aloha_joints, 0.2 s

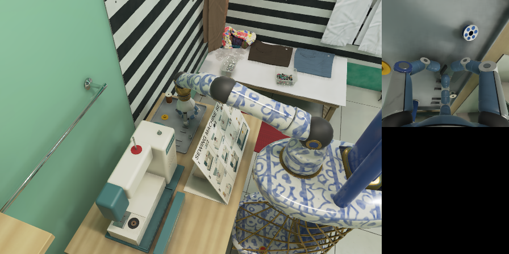R joints 12 72 -38 66 42 62 156, 536 -289 10, -10 6 -99, -87 48 12, 24, tips 0 -20 133, 17 10 133, -17 10 133. Torso joints 583. Base. Camera 391 650 1102, 9 -63 -77, -99 -13 -1
[0.209, 1.256, -0.659, 1.151, 0.724, 1.089, 2.727, 0.17, 0.000, -0.020, 0.133, 0.017, 0.010, 0.133, -0.017, 0.010, 0.133, 0.583, 0.000, 0.000, 0.000]

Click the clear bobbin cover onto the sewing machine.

[0.210, 1.263, -0.656, 1.148, 0.727, 1.082, 2.727, 0.17, 0.000, -0.020, 0.133, 0.017, 0.010, 0.133, -0.017, 0.010, 0.133, 0.583, 0.000, 0.000, 0.000]
